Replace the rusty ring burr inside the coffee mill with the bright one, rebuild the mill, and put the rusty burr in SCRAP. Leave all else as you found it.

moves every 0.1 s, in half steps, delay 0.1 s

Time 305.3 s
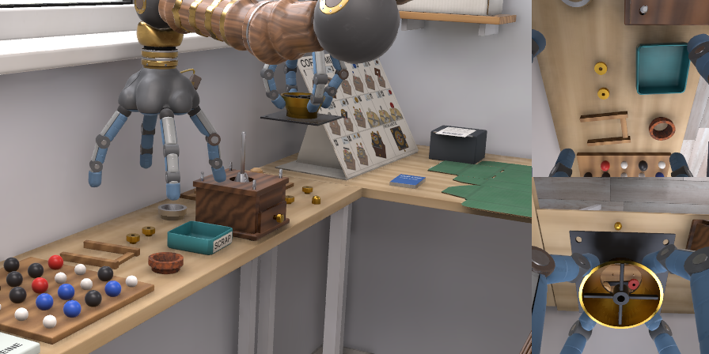C513 R516564687500600500406500467074t500454679i546500678m500548678r453500678e575460766 L453587610500600500595500531196t500610679i610500678m500391679r390500679e524516534

Lt500493500i496500501m500503500r503500500
Lt500486500i490500501m500509500r509500500
Li487500501m500512500r512500500
Lt500492500i489500500m500511500r511500500
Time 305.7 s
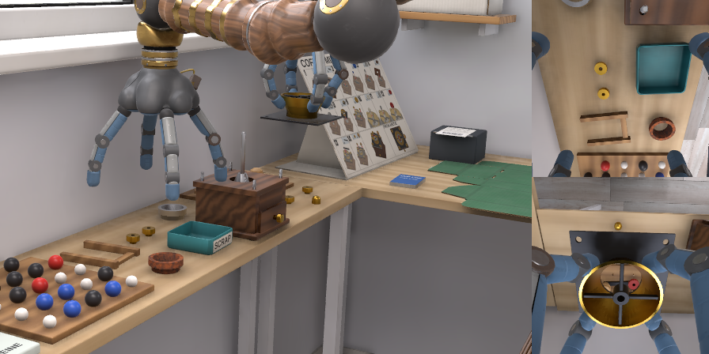C513 R516564687500600500406500467074t500454679i546500678m500548678r453500678e575460766 L452587610500600500595500531184t500601680i603500679m500397679r396500679e524516534

Lt500495500i490500500m500511500r511500500
Lt500495500i490500500m500511500r511500500
Lt500495500i490500500m500511500r511500500
Lt500494500i490500500m500511500r511500500
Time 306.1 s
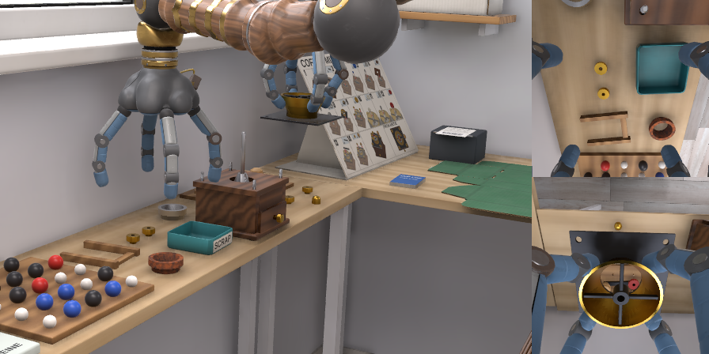C513 R516564687500600500406500467074t500454679i546500678m500548678r453500678e575460766 L452587610500600500595500531160t500592679i589500679m500412679r412500679e524516534

Lt500493500i490500500m500511500r511500500
Lt500492500i490500500m500511500r511500500
Lt500492500i489500500m500512500r511500500
Lt500492500i489500500m500512500r511500500
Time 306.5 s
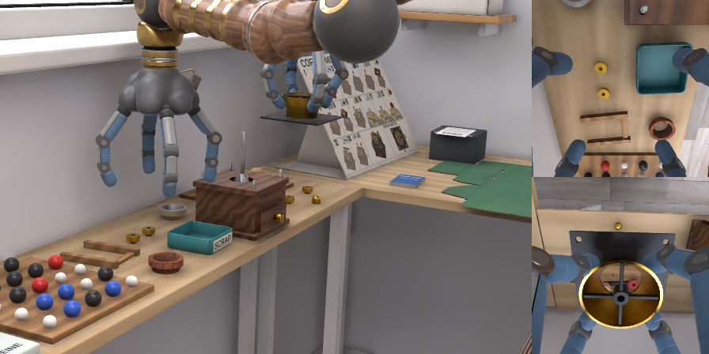C513 R516564687500600500406500467074t500454679i546500678m500548678r453500678e575460766 L452587610500600500595500531141t500584679i578500679m500424679r423500679e524516534

Lt500491500i489500500m500512500r512500500
Lt500491500i489500500m500512500r512500500
Lt500491500i488500500m500512500r512500500
Lt500491500i488500500m500512500r512500500
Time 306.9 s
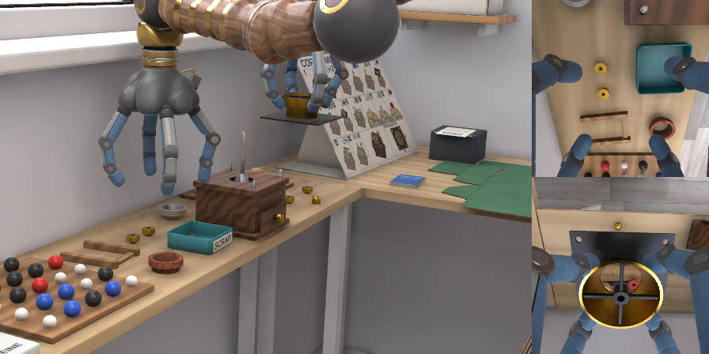C513 R516564687500600500406500467074t500454679i546500678m500548678r453500678e575460766 L452587610500600500595500531117t500574679i566500679m500438679r436500679e524516534

Lt500489500i487500500m500512500r513500500
Lt500488500i487500500m500513500r513500500
Lt500488500i487500500m500511500r513500500
Lt500487499i494500499m500506499r506500499
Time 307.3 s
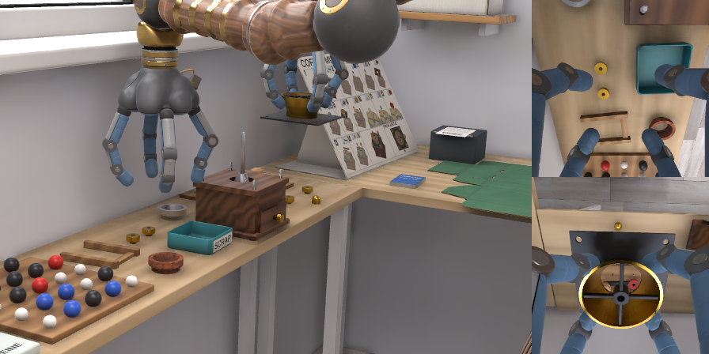C513 R516564687500600500406500467074t500454679i546500678m500548678r453500678e575460766 L452587610500600500595500531089t500560680i551500679m500452679r451500679e524516534

Lt500486499i493500499m500504499r505500499
Lt500491500i498500500m500501500r502500500
Lt500498499i492500498m500508498r508500498
Lt500499500i498500500m500501500r501500500
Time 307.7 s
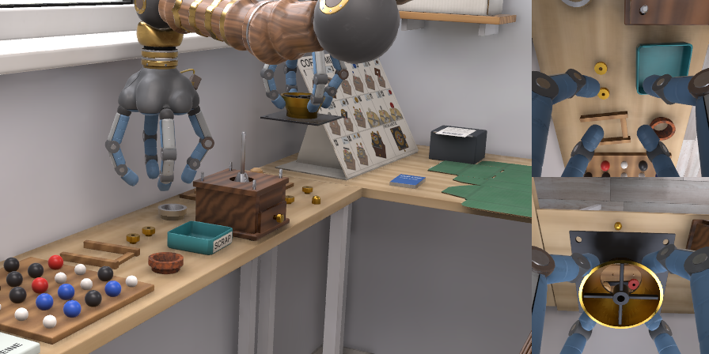C513 R516564687500600500406500467074t500454679i546500678m500548678r453500678e575460766 L452587610500600500595500531070t500546679i544500679m500457679r457500679e524516534

Lt500498500i498500500m500501500r502500500
Lt500491498i492500497m500507497r507500497
Rt500510497i486498495m501484494 Lt500499501i501500501m500498501r498500501
Lt500499500i499500500m500501500r501500500
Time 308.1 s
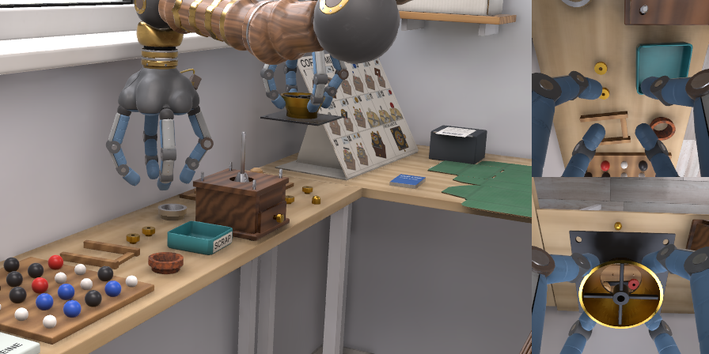C513 R516564687500600500406500467074t500454679i546500678m500548678r453500678e575460766 L452587610500600500595500531060t500542678i538500677m500462677r463500677e524516534

Lt500501501i505500502m500495502r494500502
Lm500497501
hold
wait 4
L484514510501500503500
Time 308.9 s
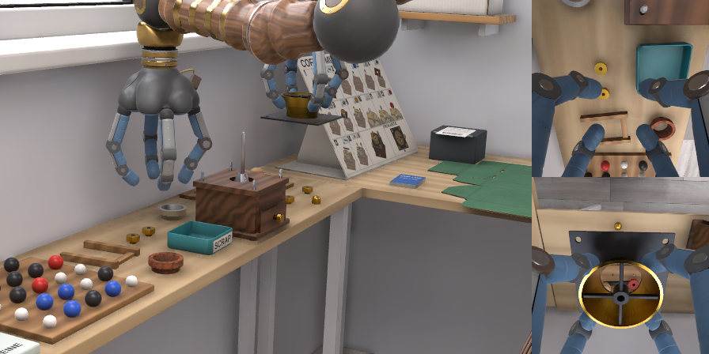C513 R516564687500600500406500467074t500454679i546499678m501547678r453500678e575460766 L452587610500600500595500531065t500542679i542500679m500458679r458500679e524516534

Ri486500496m500484495 L465530523504500506500
L460534530503500508500
L463534533503500508500
L476528542504500506500e473486534
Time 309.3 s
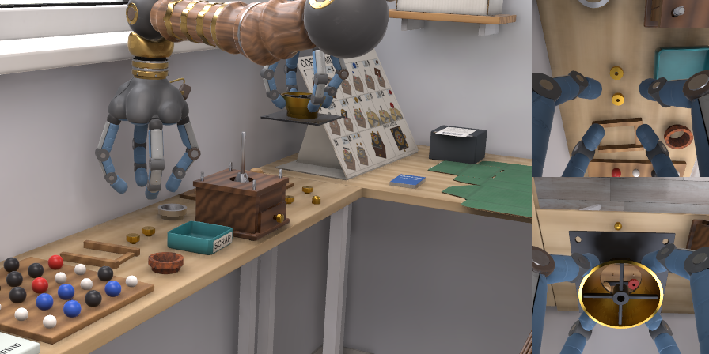C513 R516564687500600500406500467074t500454679i546499678m501547678r453500678e575460766 L444594616496600501595503531065t500542679i542500679m500458679r458500679e519514540

L492522551504500506500e477488536
L510512555
L527506556
L533502557
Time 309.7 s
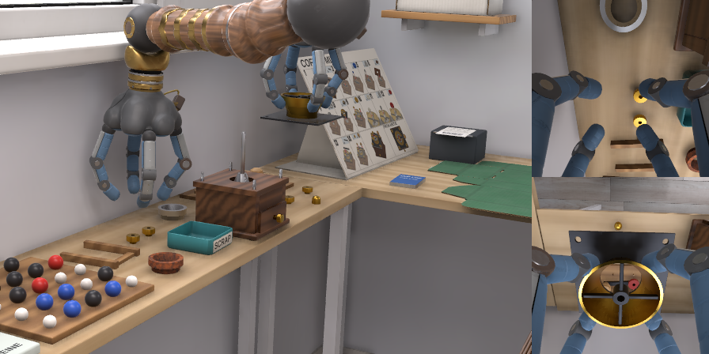C513 R516564687500600500406500467074t500454679i546499678m501547678r453500678e575460766 L444598627494600502595505531065t500542679i542500679m500458679r458500679e516513548

L533502557
L531500556e491496533
L532498555e489494533
L530498549e494496532
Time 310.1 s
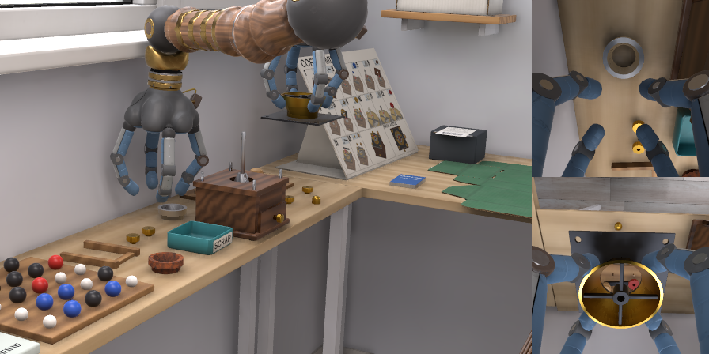C513 R516564687500600500406500467074t500454679i546499678m501547678r453500678e575460766 L450598640493600503595505531065t500542679i542500679m500458679r458500679e515513555

L527500541e496496531
L518498524
hold
L501498498
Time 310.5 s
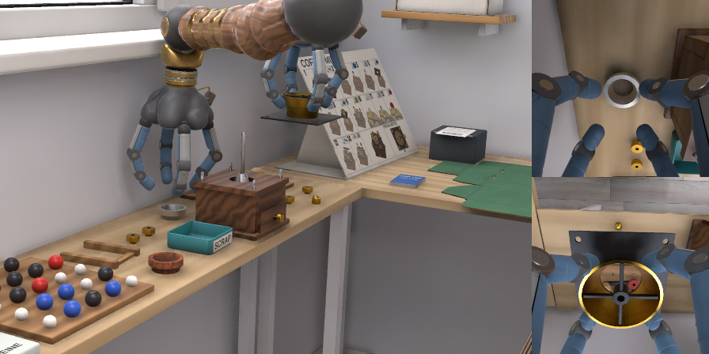C513 R516564687500600500406500467074t500454679i546499678m501547678r453500678e575460766 L455598648493600503595505531065t500542679i542500679m500458679r458500679e515513559

hold
hold
hold
L503520499502502501500r501500500
